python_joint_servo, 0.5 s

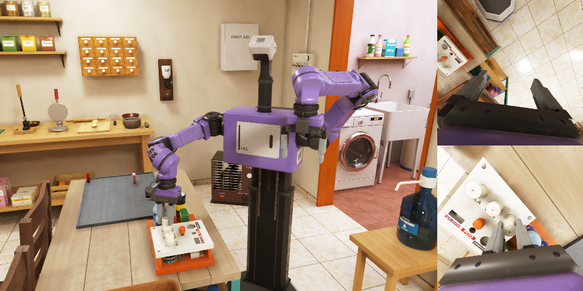R joints 73 31 112 80 30 117 -6, 604 -159 958, 11 1 -99, 18 -98 1, 26. L joints 152 33 38 79 -4 -115 62, 520 274 1231, 0 0 -100, 0 100 0, 94. Torso joints 767. Base. Camera 1445 456 1534, -86 -42 -29, -44 90 0
right.servo_j([1.270, 0.543, 1.963, 1.392, 0.522, 2.037, -0.104])
right.gripper.move(0.026)
left.servo_j([2.660, 0.579, 0.657, 1.387, -0.066, -2.009, 1.082])
left.gripper.move(0.094)
torso.move(0.767)
base.move(0.000, 0.000, 0.000)

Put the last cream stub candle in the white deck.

right.servo_j([1.321, 0.478, 1.912, 1.246, 0.563, 2.105, -0.195])
right.gripper.move(0.018)
